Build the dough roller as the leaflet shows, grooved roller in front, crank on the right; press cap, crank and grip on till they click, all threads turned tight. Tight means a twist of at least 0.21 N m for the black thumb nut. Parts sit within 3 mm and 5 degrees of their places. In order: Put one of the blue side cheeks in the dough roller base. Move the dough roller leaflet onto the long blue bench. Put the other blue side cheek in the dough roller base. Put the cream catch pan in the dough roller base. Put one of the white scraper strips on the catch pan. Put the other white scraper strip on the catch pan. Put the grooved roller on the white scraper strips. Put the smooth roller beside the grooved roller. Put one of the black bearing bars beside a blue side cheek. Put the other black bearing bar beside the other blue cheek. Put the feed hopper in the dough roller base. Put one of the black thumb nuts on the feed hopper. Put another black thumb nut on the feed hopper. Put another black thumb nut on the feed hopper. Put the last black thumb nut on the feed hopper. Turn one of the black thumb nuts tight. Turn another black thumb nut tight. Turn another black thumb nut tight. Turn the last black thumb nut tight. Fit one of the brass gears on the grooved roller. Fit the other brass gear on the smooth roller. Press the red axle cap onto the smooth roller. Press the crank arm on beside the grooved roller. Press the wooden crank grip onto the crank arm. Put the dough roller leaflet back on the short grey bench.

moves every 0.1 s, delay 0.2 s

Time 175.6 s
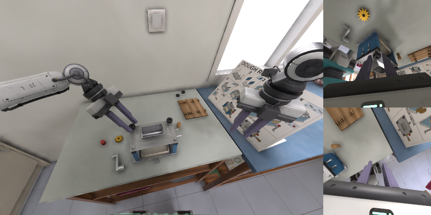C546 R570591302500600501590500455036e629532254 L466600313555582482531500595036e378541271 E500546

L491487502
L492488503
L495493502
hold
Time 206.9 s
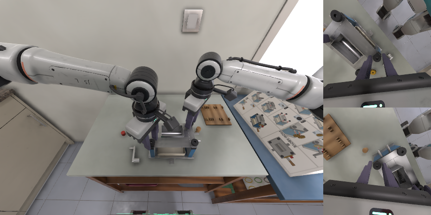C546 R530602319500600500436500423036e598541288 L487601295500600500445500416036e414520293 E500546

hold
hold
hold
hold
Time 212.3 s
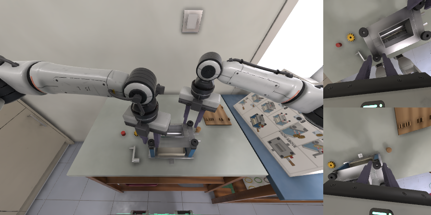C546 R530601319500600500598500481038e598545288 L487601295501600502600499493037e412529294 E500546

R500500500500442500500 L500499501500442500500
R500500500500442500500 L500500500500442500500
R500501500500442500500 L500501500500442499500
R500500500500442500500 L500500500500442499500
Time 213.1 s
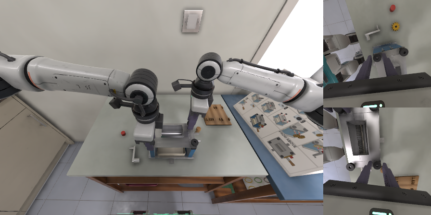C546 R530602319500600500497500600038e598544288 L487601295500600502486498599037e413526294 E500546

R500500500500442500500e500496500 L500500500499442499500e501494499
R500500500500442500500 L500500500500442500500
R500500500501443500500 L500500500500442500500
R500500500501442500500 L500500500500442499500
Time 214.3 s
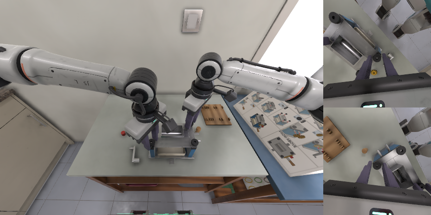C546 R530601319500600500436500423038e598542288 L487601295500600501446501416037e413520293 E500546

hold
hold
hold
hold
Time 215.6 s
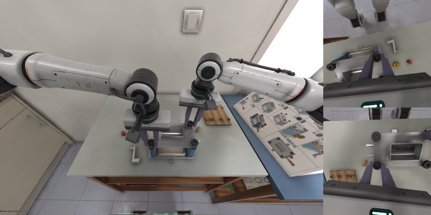C546 R530602319500600500407500538027e598543288 L487602295500600501404500527026e413524293 E500546

R500500500500558500500e500500500 L500499500501558501500e501500500
R501500500500558500500 L500499500501558501500
R501500500500558500500 L501499500501558501500
R501500500500558500500 L501499500501558501500
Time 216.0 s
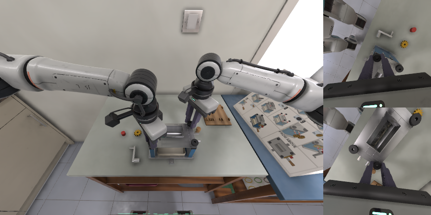C546 R530602319500600500471500596027e598543288 L487601295501600501460499592026e412526293 E500546

R501500500500558500500e500501500 L501499500502558501500
R501500500500558500500 L501499500502558501500
R501499500500558500500 L501499500501558501500
R501499499500558500500e501499500 L501499500501558500500e500501500
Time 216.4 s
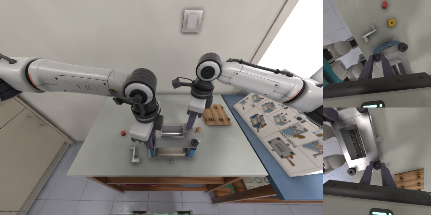C546 R530602319500600500557500582027e598544288 L487601295501600501547499588026e412528294 E500546

R500499499500558500500 L501499500501558500500
R500499499500558500500 L501499500501558500500
R500499499500558500500 L501499500501558500500
R500499499500558500500 L501499500501558500500e500500500
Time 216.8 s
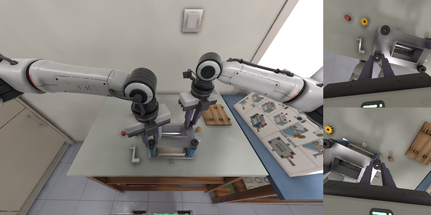C546 R530602319500600500600500507027e598545288 L487601295501600501598499519026e412529294 E500546

R500499499500558500500 L501499500501558500500
R500499499500558500500 L500499499501558500500
R500499499500558500500e500500500 L500499499501558500500
R500499499500545500500 L500499499501545501500
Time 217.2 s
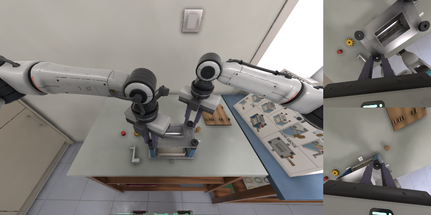C546 R530602319500600500568500427027e597547288 L487602295501600500577499436026e411530294 E500546

R500499500500521500500 L500499500500521501500
L500499500500505500500
hold
R500499500500500500500
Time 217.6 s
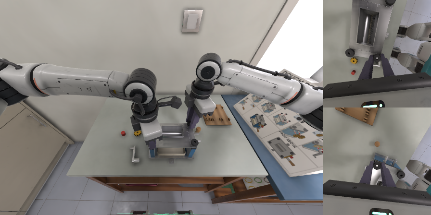C546 R530602319500600500523500403027e597547288 L487602295501600500534500406026e411531294 E500546

R500499500500500500510 L500499500500500500511
hold
hold
hold
hold
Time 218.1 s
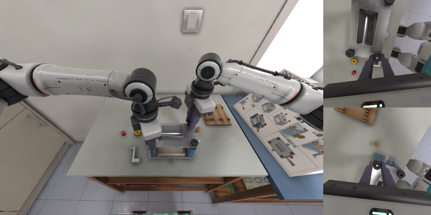C546 R530602319500600500523500403037e597547288 L487602295501600500534500406026e412531294 E500546

hold
R500500499500487500500 L500500499500487500500
R500500499500463500500 L500500499500463500500
R500500500500447500500 L500500500500447500500
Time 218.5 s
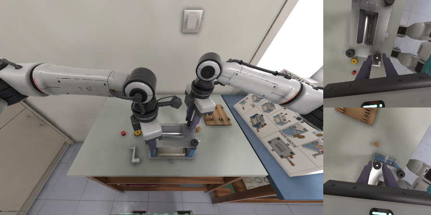C546 R530602319500600500526500403037e597547288 L487601295501600500537500407037e412531294 E500546

R500500501500443500500 L500500501500443500500e501494500
R500500500500442500500 L500500500500442499500
R500500500500442500500 L500500500500442499500
R500501500500442500500e500494501 L500501500499442499500
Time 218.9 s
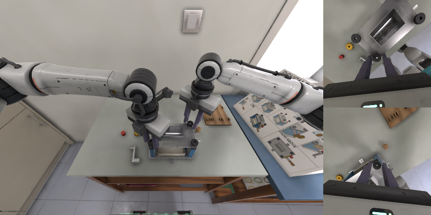C546 R530602319500600500587500450037e597546288 L487602295501600501592500461037e412529294 E500546

R500500500500442500500 L500500500499442499500e500494499
R500500500500442500500 L500500500500442499500
R500500500500442500500 L500500500500442500500
R500501500500442500500 L500500500499442499500
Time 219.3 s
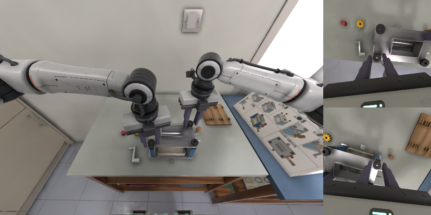C546 R530601319500600500593500536037e598544288 L487601295501600502588498547037e412527294 E500546

R500500500500442500500 L500500501500442499500
R500500500500442500500 L500500500500442500500
R500500500501442500500e500497500 L500500500500442499500
R500500500501442500500 L500500500500442499500
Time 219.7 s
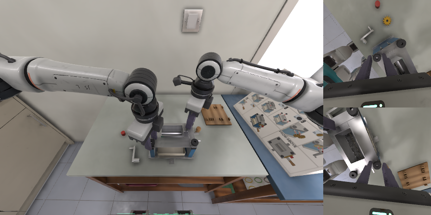C546 R530601319500600500530500595037e598544288 L487601295500600502519498598037e413526294 E500546

R500500500500442500500 L500500500500442499500e500493499
R500500500500442500500 L500500500500442499500
R500500500500442500500e501495500 L500500499499443500500
R500500500500443500500 L500500499499443499500
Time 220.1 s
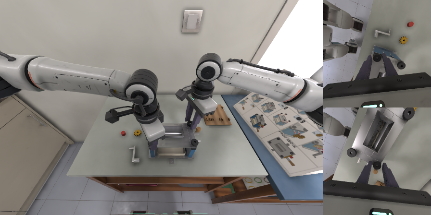C546 R530602319500600500444500583037e598543288 L487601296500600502435498576037e413524294 E500546

R501500500501443500500 L500500500500442499500
R500500500500442500500 L500500500500442500500
R500500500500442500500 L500500500500442500500e501492499
R500500500500442500500 L500500500500442499500
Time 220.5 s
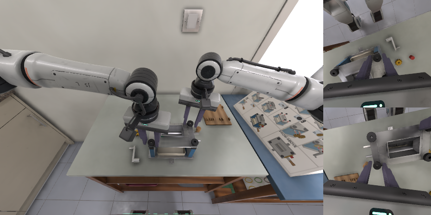C546 R530601319500600500400500509037e598542288 L487601295500600501400500497037e413522293 E500546

R500500500500442500500e500498500 L500500500499442499500
R500500500500455500500 L500500500499455500500
R500500500500479500500 L500500500500479500500
R500500500500495500463 L500500500500495500463
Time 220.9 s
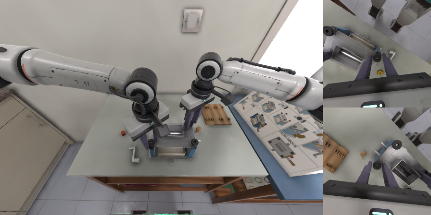C546 R530602319500600500428500430037e598542289 L487601295500600500437500422037e413520293 E500546

L500500500
hold
hold
hold
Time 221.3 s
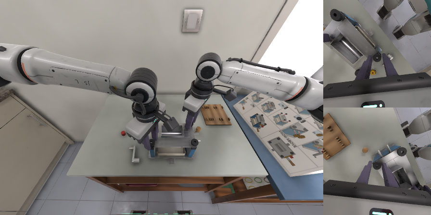C546 R530602319500600500436500423027e598542288 L487601295500600500446500416029e414520293 E500546

hold
R500500500500514500500 L500500500500514500500
R500500500500537500500 L500500500500537500500
R500500500500552500500e500500500 L500500500500553500500
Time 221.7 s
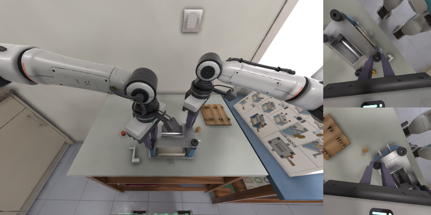C546 R530602319500600500430500429026e598542288 L487601295500600500439500421027e413520293 E500546

R500500500500557500500 L500500500501557501500
R500500500500558500500 L500500500501558501500
R500500500500558500500e500500500 L500500500500558501500
R500500500500558500500 L500500500500558501500
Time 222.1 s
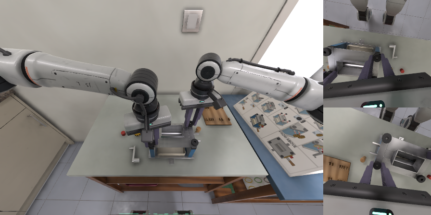C546 R530602319500600500400500505026e598543288 L487602295500600501400500494027e413523293 E500546

R500500500500558500500 L500500500501558501500e499500500
R500500500500558500500 L500500500501558501500
R500500500500558500500 L500500500501558501500
R500500500500558500500e500500500 L500500500501558501500
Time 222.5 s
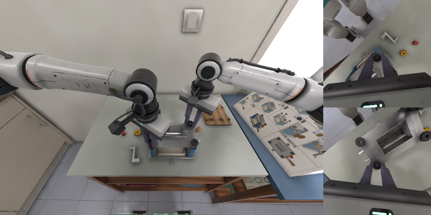C546 R530602319500600500441500581026e598543288 L487602295500600501432499574027e412524293 E500546

R500500500500558500500 L501500500501558501500
R501500500500558500500 L501499500501558501500
R501500500500558500500 L501499500502558501500
R501500500500559500500e498500501 L501499500502558500500
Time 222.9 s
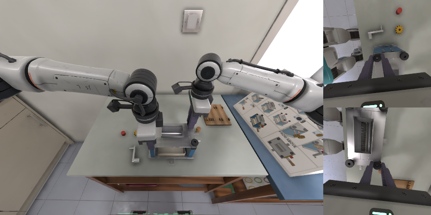C546 R530602319500600500526500597026e598544288 L487602295500600501515499599027e412527294 E500546

R500500500500559500500 L501499500501558500500
R500500500500558500500 L501499500501558500500e500501500
R500500500500558500500 L501499500501558500500
R500499499500558500500 L501499500501558500500
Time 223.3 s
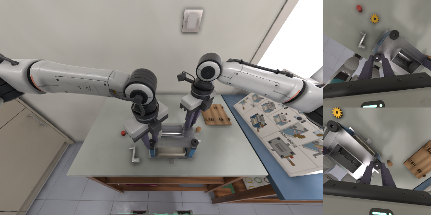C546 R530602319500600500592500539026e598545288 L487602295501600501586499551027e412529294 E500546

R500499499500558500500e501499500 L501499500500558500500
R500499499500558500500 L501499499500558500500e501502500
R500499499500558500500 L501499499501558500500
R500499500500558500500 L500499499501558501500
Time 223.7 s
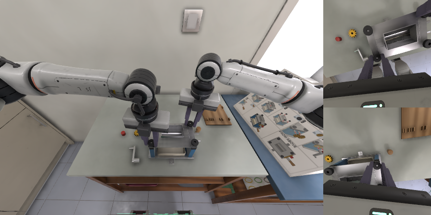C546 R530602319500600500588500453026e598545288 L487601295501600500593499464027e412530294 E500546

R500499500500558500500 L500499499501558501500
R500499500500544500500 L500499500501545501500
R500499500500521500500 L500499500501522501500
Le501494500
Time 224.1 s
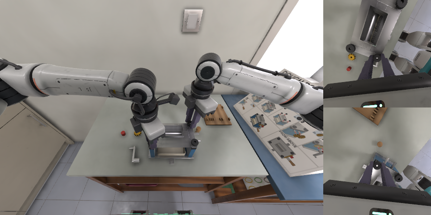C546 R530602319500600500527500404026e597547288 L487602295501600500539499408027e411531294 E500546

hold
hold
hold
R500499500500500500511 L500499500500500500510
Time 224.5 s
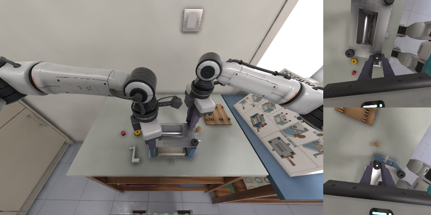C546 R530602319500600500523500403026e597547288 L487601295501600500534500406027e412530294 E500546

hold
hold
hold
hold
hold
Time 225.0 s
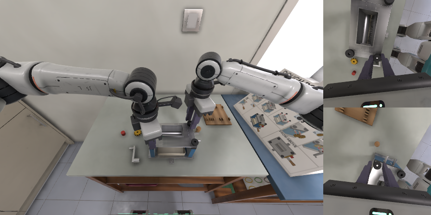C546 R530601319500600500522500403037e597546288 L487601295501600500534500406037e412530294 E500546

R500501499500486500500 L500500500500486500500
R500501499500463500500 L500500500500463500500
R500500500500448500500e501495500 L500500499500447500500
R500500500500443500500 L500501500500443499500
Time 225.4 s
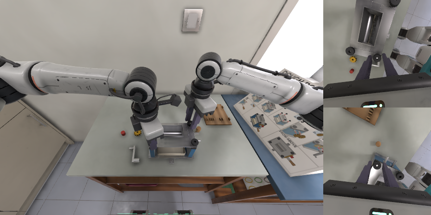C546 R530602319500600500548500412037e597547288 L487601295501600500558500418037e412530294 E500546

R500500500500442500500 L500501500500442499500
R500500500499442500500 L500500500499442499500
R500500500500442500500 L500500500499442499500
R500500500500442500500e500495500 L500500500500442500500e501494500
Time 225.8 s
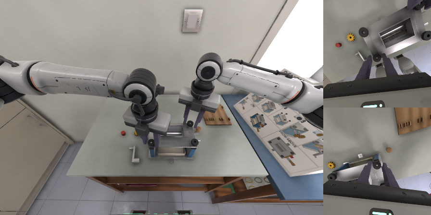C546 R530602319500600500598500481037e598545288 L487601295501600501600499493037e411529294 E500546

R500500500500442500500 L500500500500442500500
R500500501500442500500 L500500500500442499500
R500500500500442500500 L500500500499442499500
R500500500501442500500 L500500500499442499500e502496500
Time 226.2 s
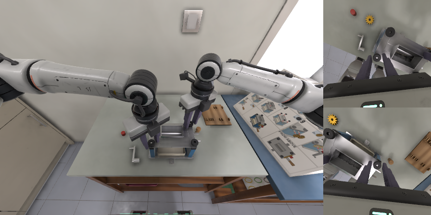C546 R530602319500600500576500565037e598545288 L487602295501600502568498573037e412528294 E500546

R500500500501442500500 L500500500500442499500
R500500500500442500500 L500500500500442500500
R500500501500442500500e499497501 L500500500500442500500
R500500501500442500500 L500500500500442499500e501494499
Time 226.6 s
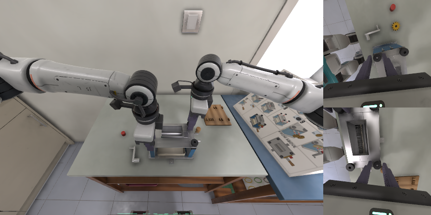C546 R530603319500600500497500600037e598545288 L487602295500600502485498599037e413527294 E500546

R500500500500442500500 L500500500500442499500
R500500499501442500500 L500500500500442499500
R500500500501442500500 L500500500500442499500
R500500500500442500500e502496500 L500500500500442500500e501495500
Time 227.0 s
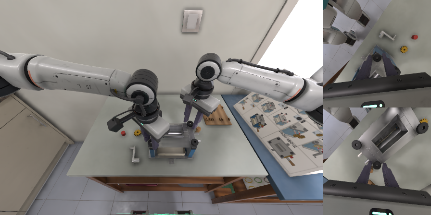C546 R530602319500600500420500560037e598543288 L487602295500600501414499551037e413525294 E500546

R500500500500442500500 L500500500499442500500
R501500500500442500500 L500500500500443499500
R500500500500442500500 L500500500500442499500e499492498
R500500500500443500500 L500500500499442499500
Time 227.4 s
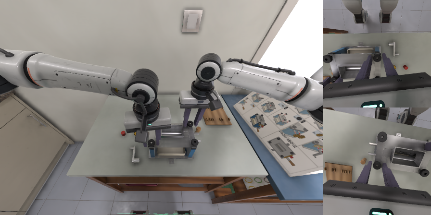C546 R530602319500600500403500476037e598542288 L487602295500600501406500465037e413523293 E500546

R500500500500456500500 L500500500500456500500
R500500500500479500500 L500500500500479500500
R500500500500495500463 L500500500500495500463
L500500500
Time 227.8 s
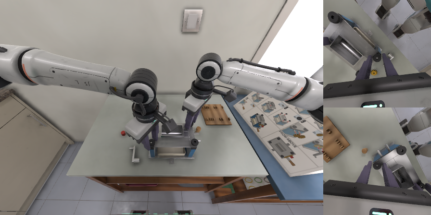C546 R530602319500600500436500423037e598542288 L487602295500600500445500416037e413520293 E500546

hold
R500500500500500500500
hold
hold
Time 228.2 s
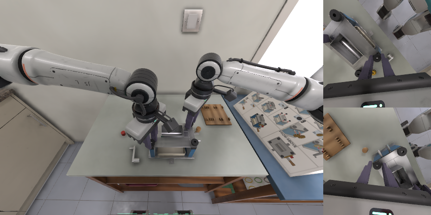C546 R530602319500600500436500423027e598542288 L487602295500600500445500416026e413520293 E500546

R500500500500513500500e500498500 L500500500500513500500
R500500500500537500500 L500500500500537500500
R500500500500553500500 L500500500500553501500
R500500500500557500500e500500500 L500500500500557501500
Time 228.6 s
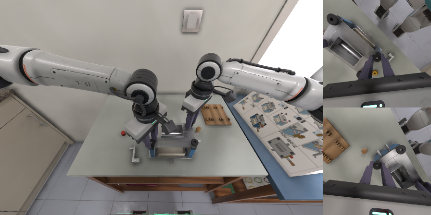C546 R530602319500600500418500443027e598543288 L487602295500600500425500434026e413521293 E500546

R500500500500558500500 L500500500500558501500
R500500500500558500500 L500500500500558501500
R500500500500558500500e500501500 L500499500500558501500
R500500500500558500500 L500499500500558501500
